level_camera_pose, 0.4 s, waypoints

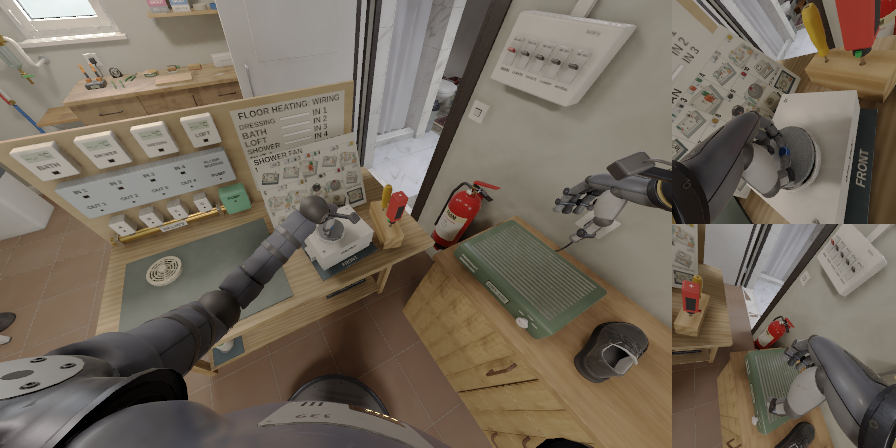R 455 330 284, -1 100 0, 27 0 96, 61, tips 16 9 124, 21 85 125, 4 85 125, -13 85 122, -27 87 109. L -20 601 485, -1 100 0, -22 -1 -98, 4, tips 17 -32 107, 19 -59 108, 6 -44 67, -10 -42 60, -21 -41 54. Base. Head 8 50. Camera 718, 0 77 64, 100 0 0
R614582321499600500527500596061t500500500i500500500m500500500r500500500l500500500 L495650371499600500478499402004t500500500i500500500m500500500r500500500l500500500 B500500500 E500500

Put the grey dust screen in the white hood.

Rm499500501l500499500 L495654371500600500478500402001t500498499i500503499r500500499
